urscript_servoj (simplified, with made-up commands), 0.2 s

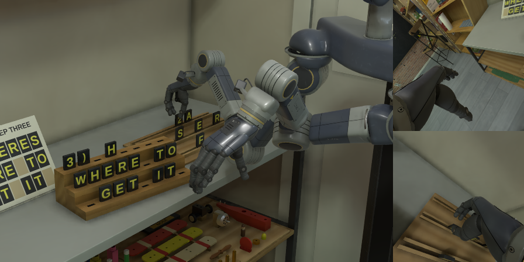R joints 48 37 25 101 -9 -93 -13, 280 -647 130, 3 -7 -100, 40 -91 8, 21, tips 15 28 124, 24 65 126, 6 64 125, -10 40 66, -21 39 59. L joints -56 76 53 104 -60 -98 -32, 505 114 261, 0 0 -100, -100 0 0, 96, tips 15 12 123, 21 -106 124, 4 -106 125, -13 -107 122, -28 -104 102. Torso joints 562. Base. Camera 1078 1219 843, -40 -85 -36, -91 42 2
right: servoj([0.8452, 0.6390, 0.4437, 1.7630, -0.1549, -1.6172, -0.2193])
right: rq_move(199)
right: set_thumb([0.015, 0.028, 0.124])
right: set_index([0.024, 0.065, 0.126])
right: set_middle([0.006, 0.064, 0.125])
right: set_ring([-0.010, 0.040, 0.066])
right: set_little([-0.021, 0.039, 0.059])
left: servoj([-0.9794, 1.3340, 0.9280, 1.8209, -1.0490, -1.7164, -0.5526])
left: rq_move(0)
left: set_thumb([0.015, 0.012, 0.123])
left: set_index([0.021, -0.106, 0.124])
left: set_middle([0.004, -0.106, 0.125])
left: set_ring([-0.013, -0.107, 0.122])
left: set_little([-0.028, -0.104, 0.102])
set_torso([0.562])
set_base([0.000, 0.000, 0.0000])

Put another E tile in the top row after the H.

right: servoj([0.9744, 0.6664, 0.4909, 1.6893, -0.0635, -1.5946, -0.3754])
right: set_index([0.024, 0.064, 0.126])
right: set_little([-0.021, 0.040, 0.059])
set_base([0.000, 0.000, 0.0004])
